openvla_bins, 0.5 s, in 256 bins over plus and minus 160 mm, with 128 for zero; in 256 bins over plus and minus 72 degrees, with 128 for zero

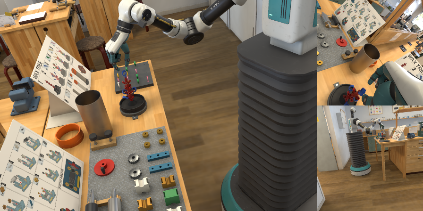R -148 -161 1212, 17 78 61, -77 48 -41, 14, tips 15 26 125, 15 67 125, 7 44 75, -10 40 66, -21 39 60. Base. Camera 1657, -16 -78 -60

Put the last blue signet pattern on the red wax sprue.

130 138 137 128 129 130 40 128 128 128 128 128 128 128 128 128 128 128 128 128 128 128 128 128 128
